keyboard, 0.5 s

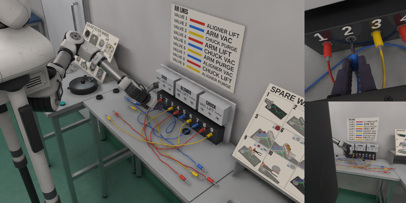R 30 864 1255, 55 71 44, 62 0 -78, 13. Camera 917, 0 55 83, 100 1 0

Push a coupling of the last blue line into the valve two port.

> d23 w19 x13
